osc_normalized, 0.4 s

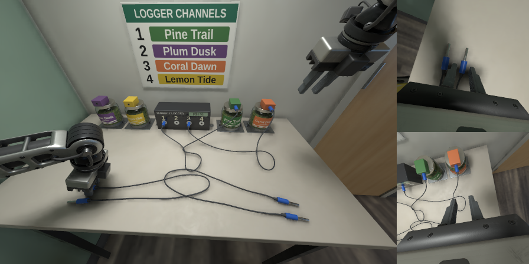R 505 -281 1094, 40 0 -92, 2 -100 0, 28. L 321 353 835, -6 38 -92, 99 15 0, 28. Base. Camera 126 5 1230, 78 5 -63, 6 -100 0

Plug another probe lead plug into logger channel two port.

[0.000, 0.000, 0.000, 0.000, 0.000, 0.000, 0.50, -0.002, 0.003, -0.002, 0.000, 0.000, 0.000, 0.99, 0.000, 0.000, 0.000]
